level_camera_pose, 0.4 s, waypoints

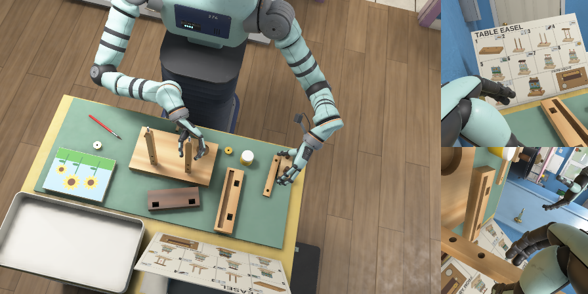R 2 1152 475, -15 40 -90, 98 -3 -18, 33, tips 13 16 104, 20 62 105, 6 62 105. L 287 1126 433, -61 79 -6, 7 13 99, 81, tips 13 10 103, 20 -89 104, 5 -90 105. Base. Camera 1312, 8 91 40, 100 -9 0
R501788369485540410598497482033t500500500i500500500m500500500 L572781358439579494507513599081t500500500i500500500m500500500 B500500500

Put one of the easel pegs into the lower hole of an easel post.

R502785375485540410598497482034m500501500
